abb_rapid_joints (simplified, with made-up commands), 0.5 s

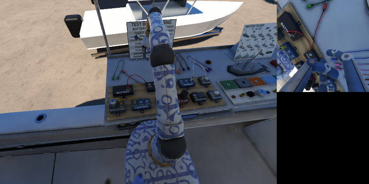R joints -3 47 -17 45 21 97 52, 624 5 190, -10 17 -98, 49 -85 -20, 28, tips 0 28 102, 17 10 146, -16 9 146. Torso joints 535. Base. Head -8 55. Camera 12 141 649, 57 -8 -82, -14 -99 0
MoveAbsJ [-2.9,46.7,-16.8,44.6,21.1,97.3,52.0], v10, fine, tool0;
g_MoveTo 28.3;
Set_thumb [0.0,28.4,102.1];
Set_index [16.5,9.8,146.1];
Set_middle [-16.4,9.5,146.4];
Set_torso [535.2];
Set_base [0.0,0.0,0.0];
Set_head [-8.1,54.9];

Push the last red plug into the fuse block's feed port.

MoveAbsJ [-12.3,47.5,-19.8,50.5,32.0,82.6,92.8], v300, fine, tool0;
g_MoveTo 28.0;
Set_thumb [0.0,28.2,101.4];
Set_index [16.4,9.8,146.2];
Set_middle [-16.9,9.8,146.1];
Set_base [0.2,0.0,0.0];
Set_head [-8.1,54.7];
